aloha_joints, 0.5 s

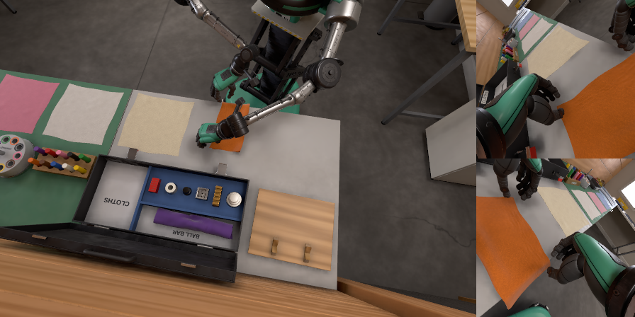R joints 91 11 -103 99 50 -98 125, 465 27 835, 1 0 -100, 84 -55 1, 25, tips 15 27 124, 21 66 126, 4 67 125, -12 67 121, -28 69 109. L joints 71 24 -57 54 85 -66 -50, 644 111 835, 1 1 -100, -39 92 0, 25, tips 15 -27 124, 21 -66 125, 4 -66 125, -13 -66 121, -28 -69 109. Torso joints 233. Base. Camera 899 424 1687, -28 -20 -94, -62 79 1
[1.234, 0.416, -0.994, 0.948, 1.483, -1.143, -0.880, 0.26, 0.015, -0.027, 0.124, 0.021, -0.066, 0.125, 0.004, -0.066, 0.125, -0.013, -0.066, 0.121, -0.028, -0.069, 0.109, 1.590, 0.184, -1.806, 1.723, 0.874, -1.707, 2.176, 0.26, 0.015, 0.027, 0.124, 0.021, 0.066, 0.126, 0.004, 0.067, 0.125, -0.012, 0.067, 0.121, -0.028, 0.069, 0.109, 0.233, 0.000, 0.000, 0.000]

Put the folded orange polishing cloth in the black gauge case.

[1.284, 0.419, -0.981, 0.983, 1.475, -1.198, -0.823, 0.26, 0.015, -0.026, 0.124, 0.021, -0.067, 0.125, 0.004, -0.067, 0.125, -0.013, -0.066, 0.122, -0.028, -0.069, 0.109, 1.656, 0.215, -1.758, 1.766, 0.934, -1.747, 2.144, 0.26, 0.015, 0.026, 0.124, 0.021, 0.067, 0.126, 0.004, 0.067, 0.125, -0.012, 0.067, 0.122, -0.028, 0.069, 0.109, 0.233, 0.000, 0.000, 0.000]
